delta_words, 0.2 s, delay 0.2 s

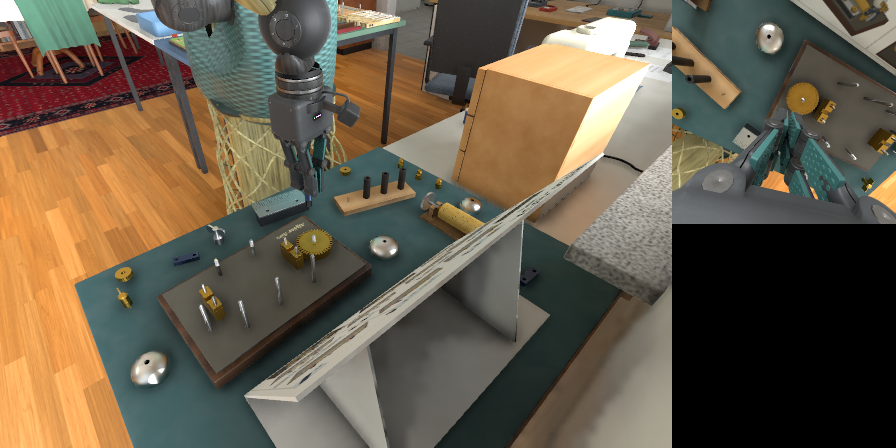R -49 329 489, 1 100 1, -60 1 -80, 4. Base. Camera 470, 0 65 76, 100 1 0

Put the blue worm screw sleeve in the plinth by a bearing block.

R left 53 up 11 near 82 ccw 8 close 4 B500500500
